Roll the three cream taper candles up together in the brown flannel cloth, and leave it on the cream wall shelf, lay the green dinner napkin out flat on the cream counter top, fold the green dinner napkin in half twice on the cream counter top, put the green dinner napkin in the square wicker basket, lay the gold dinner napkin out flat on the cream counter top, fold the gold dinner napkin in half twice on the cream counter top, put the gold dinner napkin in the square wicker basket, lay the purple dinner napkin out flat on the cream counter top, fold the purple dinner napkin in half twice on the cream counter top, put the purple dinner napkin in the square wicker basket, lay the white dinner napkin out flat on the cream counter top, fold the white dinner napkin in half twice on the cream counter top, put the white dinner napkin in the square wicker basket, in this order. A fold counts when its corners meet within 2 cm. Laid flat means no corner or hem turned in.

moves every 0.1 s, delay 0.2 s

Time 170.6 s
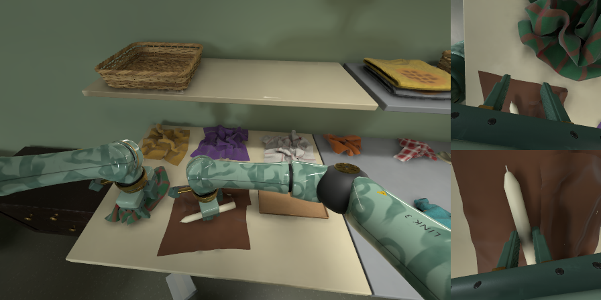C546 R483643316500600500472500596021e551575295 L439630313500600500510500599050e375561284 E506546

R500498509501507500500
R500498510501507500500
R499498511500507500500
R499499510500507500500
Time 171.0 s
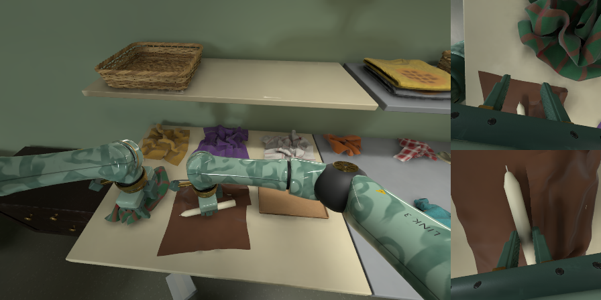C546 R483643319500600500481500598021e550575295 L439630313500600500510500599050e375561284 E506546

R499499509500507500500
R499499507500506500500
R500499505501505500500
R500501503
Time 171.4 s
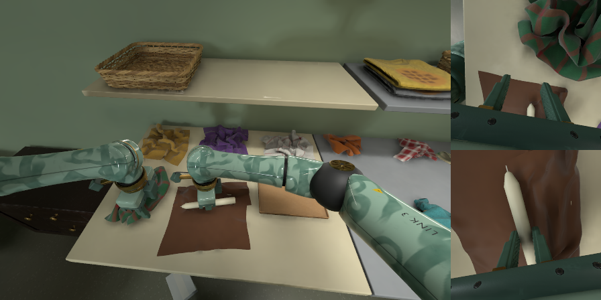C546 R483643323500600500491500600021e548574295 L439630313500600500510500599050e375561284 E506546

R500504502500501500500
R500506500
R500508500
R500509500
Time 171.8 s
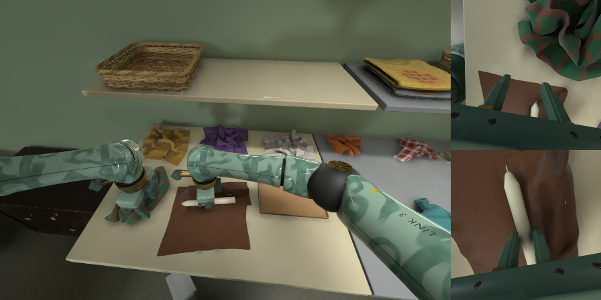C546 R483644325500600500495500600021e547574295 L439630313500600500510500599050e375561284 E506546

R500508500
R500506500
R500505500
hold
